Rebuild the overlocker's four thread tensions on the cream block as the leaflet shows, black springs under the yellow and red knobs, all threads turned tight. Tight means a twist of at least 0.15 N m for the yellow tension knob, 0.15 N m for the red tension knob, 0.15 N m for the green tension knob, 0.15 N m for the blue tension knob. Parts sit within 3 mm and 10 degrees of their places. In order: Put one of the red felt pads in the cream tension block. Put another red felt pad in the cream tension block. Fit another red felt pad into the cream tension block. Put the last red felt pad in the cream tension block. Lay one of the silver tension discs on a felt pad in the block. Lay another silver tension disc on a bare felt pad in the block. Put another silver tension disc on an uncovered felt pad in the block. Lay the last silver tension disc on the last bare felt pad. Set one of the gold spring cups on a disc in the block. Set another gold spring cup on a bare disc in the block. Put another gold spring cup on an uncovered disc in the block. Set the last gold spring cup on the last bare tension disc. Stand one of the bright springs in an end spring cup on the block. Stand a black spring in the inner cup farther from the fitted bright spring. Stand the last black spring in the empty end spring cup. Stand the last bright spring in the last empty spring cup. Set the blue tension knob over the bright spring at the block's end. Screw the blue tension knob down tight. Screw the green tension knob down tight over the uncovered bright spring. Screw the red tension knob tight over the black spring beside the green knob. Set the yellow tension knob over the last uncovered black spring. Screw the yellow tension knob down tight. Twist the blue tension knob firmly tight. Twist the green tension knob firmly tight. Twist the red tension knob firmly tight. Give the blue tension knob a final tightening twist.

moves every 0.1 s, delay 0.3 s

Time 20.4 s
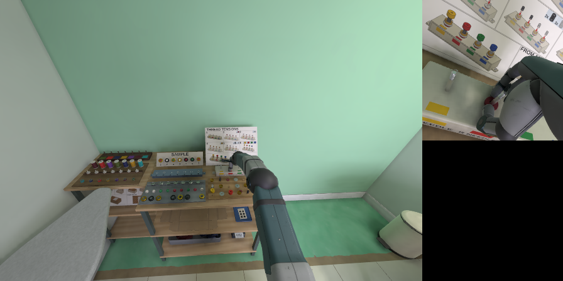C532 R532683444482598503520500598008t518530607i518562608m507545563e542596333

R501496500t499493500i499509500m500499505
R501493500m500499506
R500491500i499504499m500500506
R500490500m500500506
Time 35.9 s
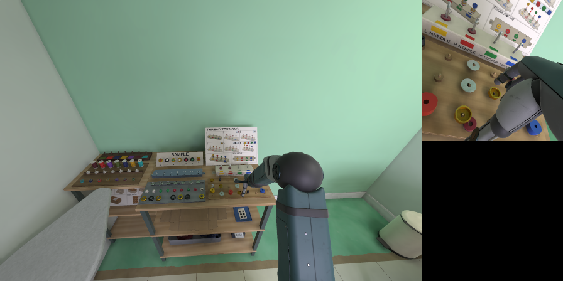C532 R549680397486599504526500597058t515498625i515597625m506544574e549561309

Rt501510486i501490487
Rt501512491i501490492
Rt501510497i501490498
Rt500502499i500499499
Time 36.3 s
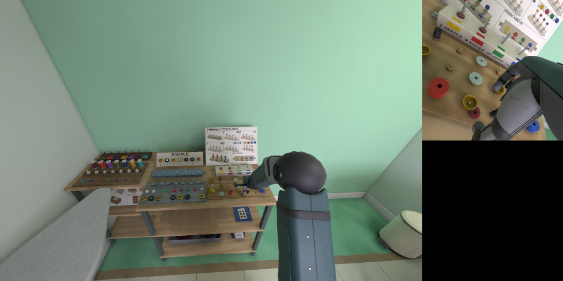C532 R548679393491600502517500598033t516513612i516579612m506544574e548559307

Ri500498500
Rt499500500i500497500
Rt500502500
Rt500504500i500498500
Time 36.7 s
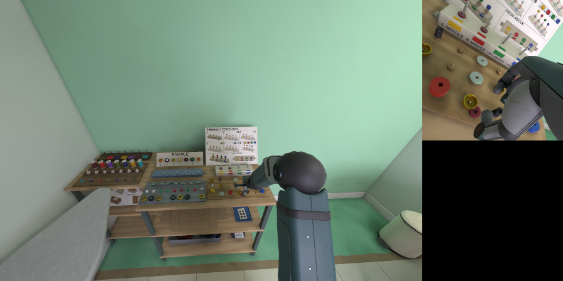C532 R548679393491600502518500598020t517523606i517571608m506544574e548559307

Rt500501500i500499500
Rt500501500
Ri500498500
Rt501502500i500501500
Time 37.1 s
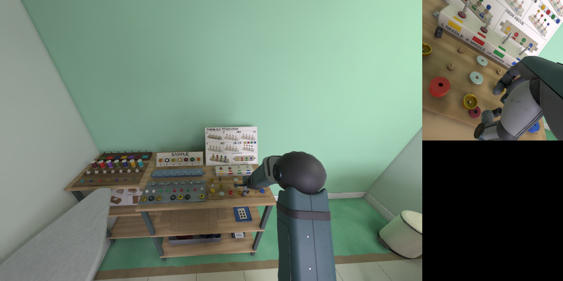C532 R548679393491600502518500598018t516523606i517568608m506544574e548559307

Ri500501500
Ri500501500
hold
R500503500
R499511500
R499518501
R499522501
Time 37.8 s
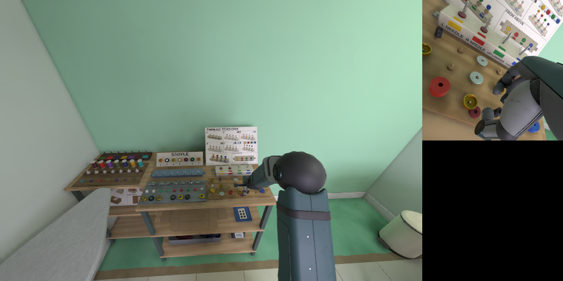C532 R548680393491600502518500598015t517526606i517568608m506544574e548560308

R500523500
R500518500
R500512500
hold
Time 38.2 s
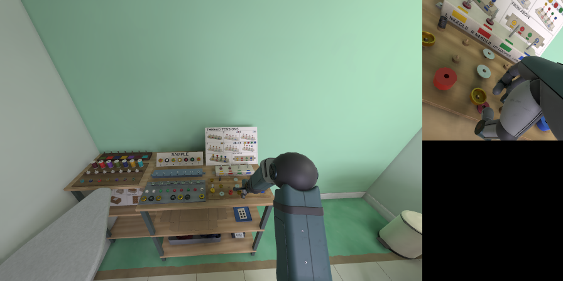C532 R547688393491600501517500598015t517526606i517568608m506544574e548563311

hold
Rt500503500i500497500
Rt500505500i500495500
hold
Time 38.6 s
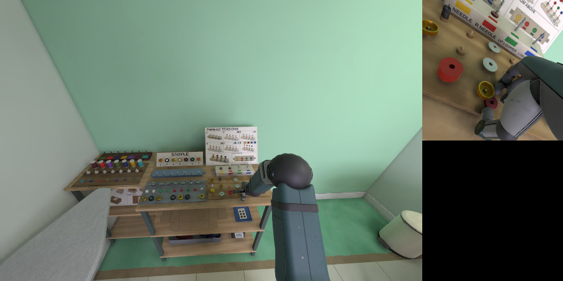C532 R547692393491600502517500598015t517526606i517568608m506544574e548566315

Ri500495500
Ri500495500
Rt500498499i500499499
R500501500t500500498i500498498m500500499
Rt501504498i501496498m500500497
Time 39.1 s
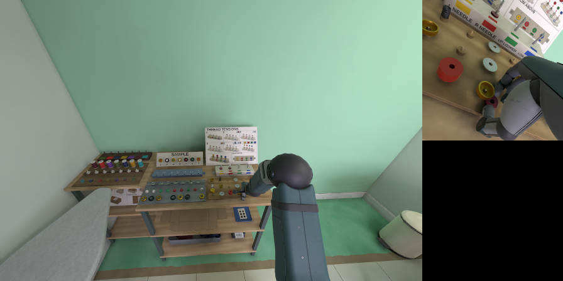C532 R547692393491600502517500598009t517530607i518563608m506544574e548566315

Ri501496498
Rt501506499i501495499m500500497
Ri501494498m500500497
Rm500500497
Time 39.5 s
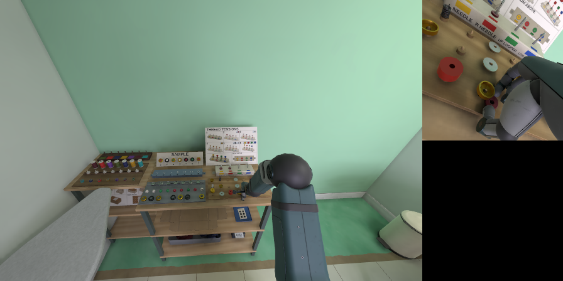C532 R547692393491600502517500598008t517529605i518562607m506544573e548567315

Rm500500497
Rm500500497
hold
Rm500500497
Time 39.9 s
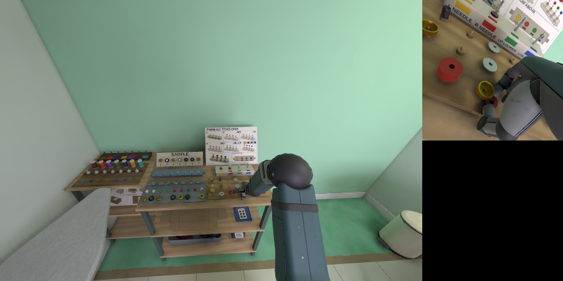C532 R547692393491600502517500598007t518531606i518561607m506544568e548566315

hold
hold
R501500498t501505497m500501498
R501500495
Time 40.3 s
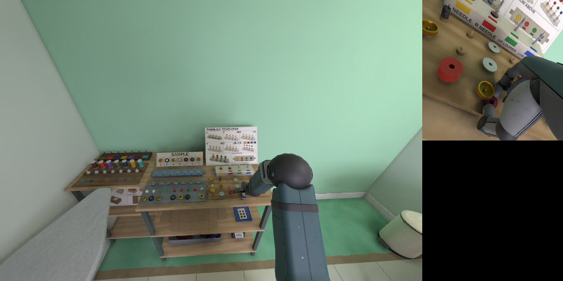C532 R547692393491600502517500598007t518531607i518561607m506544564e548566315

R501500494
R501499494
R501497496
R501493499
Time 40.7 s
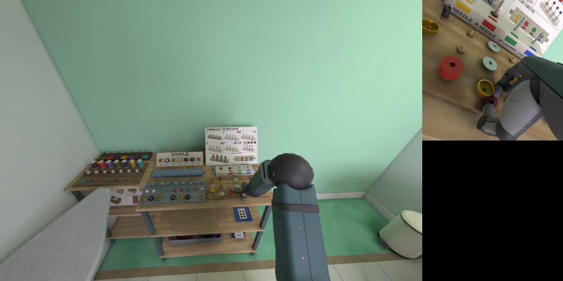C532 R548692391491600502518500598007t518531606i518561607m506545563e549566314

R500485501
R500477502
R501472513
R501470527
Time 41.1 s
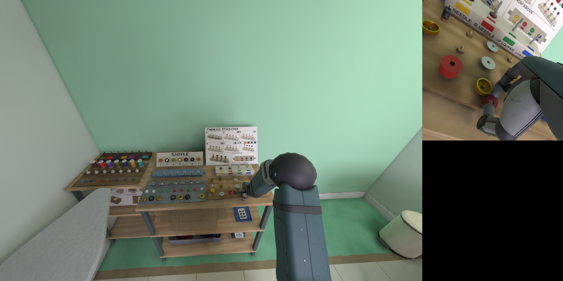C532 R548688390491600502518500598007t518531607i518561607m506545563e548563311

R501477540
R501486547
R502492550
R502495551501499500500
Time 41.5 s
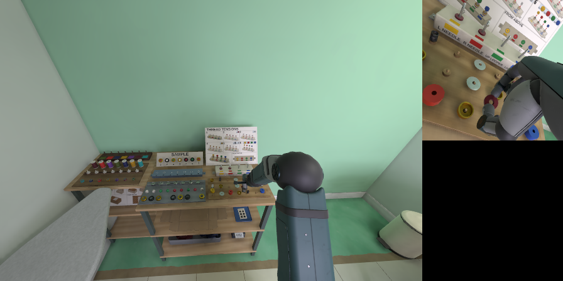C532 R548677401491600501518500598007t518531607i518561607m506545563e548562310

R502495551i500496499
R502496550
R501496546
R501497541
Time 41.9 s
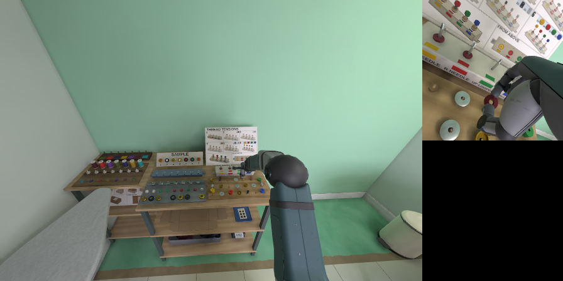C532 R549674421491600501517500599007t518531607i518561607m506545563e549570318

R501497532
R501498523
R501499513
hold
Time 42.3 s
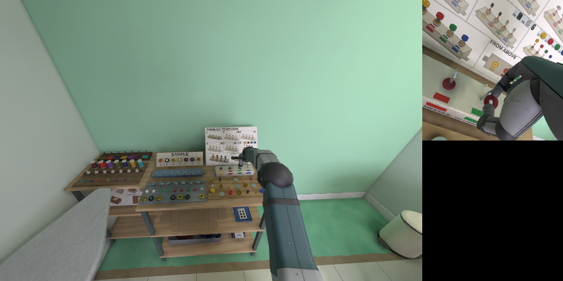C532 R549672440491600501517500599007t518531607i518561607m506545563e549585328

hold
hold
R500500499501506504500
R501500499502511508500
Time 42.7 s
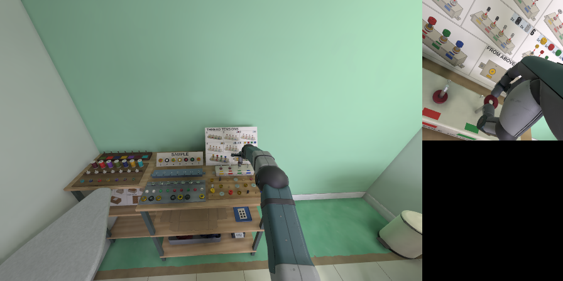C532 R549672445491600502517500599007t518531607i518561607m506545563e549591331

R501499499502513510500
R501499500502512509500
R501501500501508506500
R501503500
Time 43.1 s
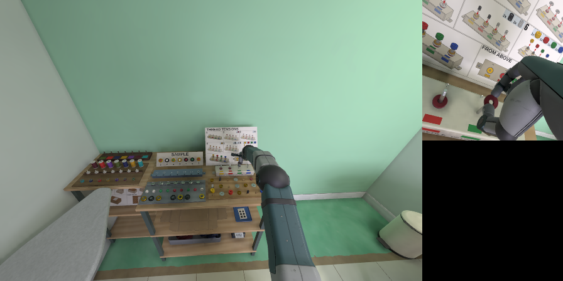C532 R549672445481598506530500595007t518531607i518561607m506545563e549590330

R500503500
R500503500
R500505500
R500509500
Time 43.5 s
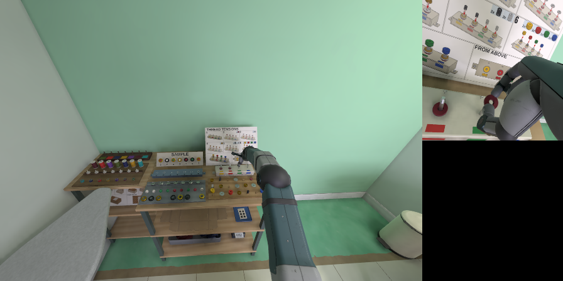C532 R549673445477597508537501593007t518531607i518561607m506545563e550589330

R500515500t500506496i501496499
R500520500
R500520499
R500514499
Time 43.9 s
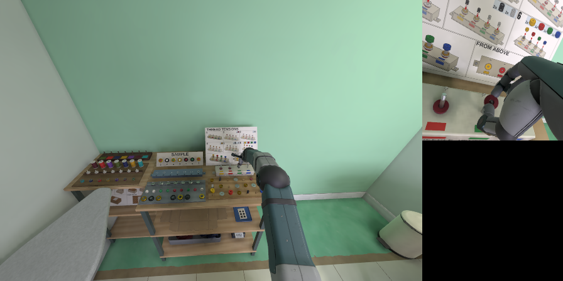C532 R549677445477597508536501593007t518531607i518561607m506545563e550592331

R500508499
hold
R500500500
hold
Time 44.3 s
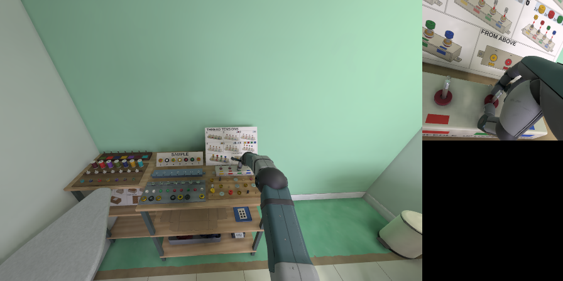C532 R549683445477597508536501593006t518532606i518562608m506545563e550595333

Rt500503499i500496499
R500499500t500501499i500498499
R500498500t500499500i500501500
R500497500t500496501i500503500
R500496500t500494501i500505500
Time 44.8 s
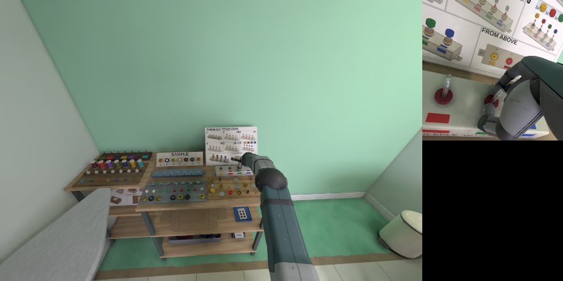C532 R549683445477597508536501593007t518532606i518562608m506545563e550595333

R500495500t499492501i499508500m500499505
R500493500i499506499m500499506
R500488500t499497499m500501507
R500485499t500500499m500500506
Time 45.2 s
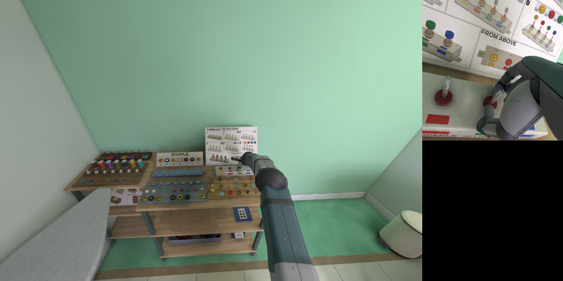C532 R549682445477597508536501593012t517528607i518565608m506545563e550595332

R500489499m500500505
Ri500499501m500499504
hold
hold
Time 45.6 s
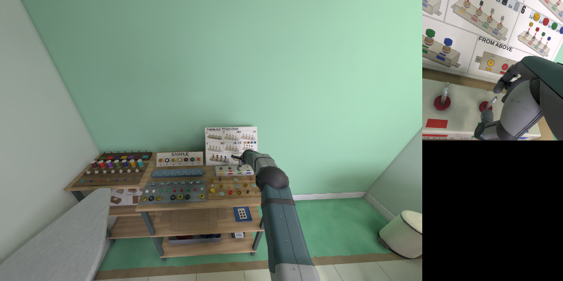C532 R549677445477597508536501593020t517523606i517571607m506544571e550591331

hold
Rt501498504i499504505
Rt501489513i498515514
Rt502476517i498527516
Rt498469512i500529509
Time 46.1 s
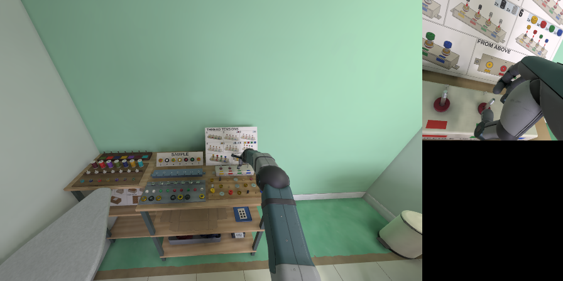C532 R549676445477597508536501593019t517523607i517571609m506543574e550591331

Rt499476504
Rt498488500
Rt498495499
hold
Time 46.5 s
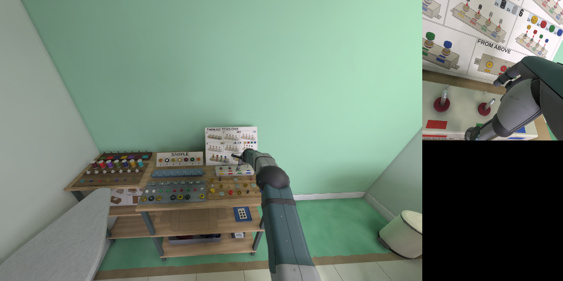C532 R549676445477597508536501593062t517496624i515602625m506543574e550591331

hold
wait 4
R501492499499495496500t500508502i499491502
R503485497499491493500t500514502i499484502
R509482490499491492500t500513501i499485501
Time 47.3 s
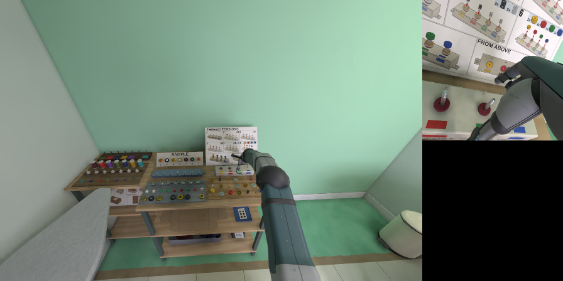C532 R549676445477597508536501593072t515487623i516605624m506543574e550591331

R517483481498492492500t500510500i500490500
R524486474498494492500i500491500
R527490470498494493500t500504499i500490500
R528498469498494492500t500509500i500490500
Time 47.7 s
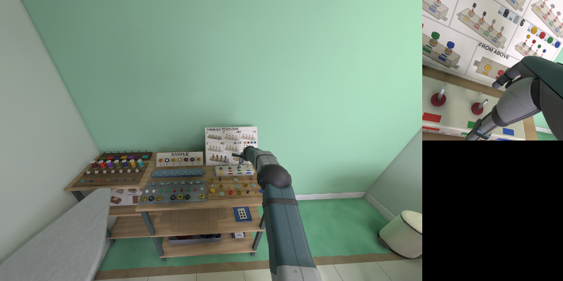C532 R552671441486599504525499597050t515501626i515589626m506543574e551584328

R527507471498495493500t500510500i500496500
R519518480498498496500t500509500i500495500
R511526490t500508500
R505525496t500500499i500494499
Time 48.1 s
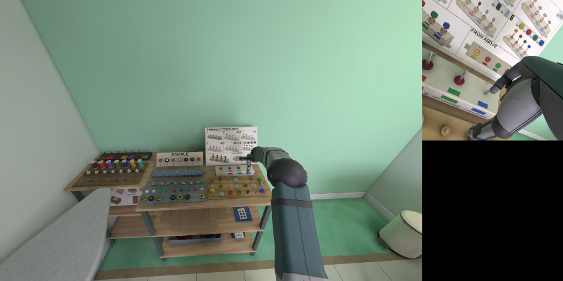C532 R564668428498600502516499599037t515509625i515578626m506543574e555574321

R502519499t500502500i500499500
R501510500t500502499i500497499
Rt501507499i501494499m500500498
Rt500503500i500501500m500501500
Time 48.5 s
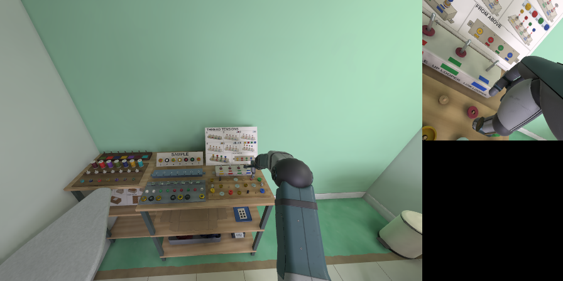C532 R568677424500600500516500599027t515517625i515574626m506543574e556576322

Rm500500501
R500501500t500503501i500497501m500500501
R500509500t500504500i500495500
R500517500t500505500i500494500
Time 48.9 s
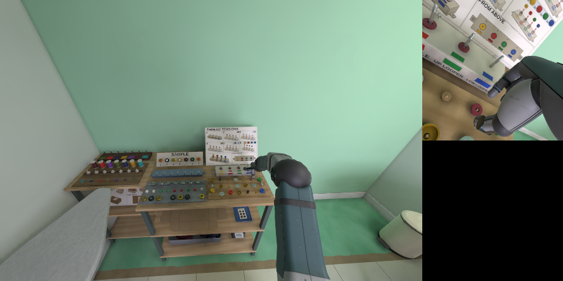C532 R569679424500600500516500599023t515520624i515572625m506544573e556578323

R501518500t500505500i500494500
R501514500t500505500i500495500
R500507500t500504500i500494500
Rt499505500i500494500
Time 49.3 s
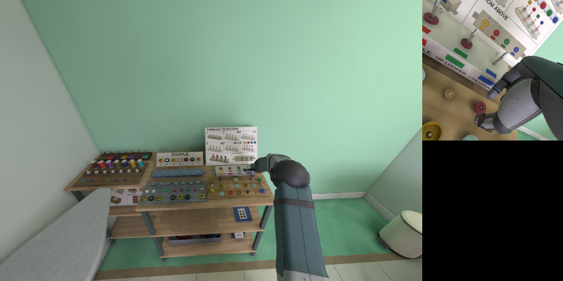C532 R569684424500600500516500599016t515524624i515568626m506543574e557581325

Rt500505500i501494500
Rt500502499i500497499
Rt501505498i501493497m500500498
Rt501508498i501491497m500500497
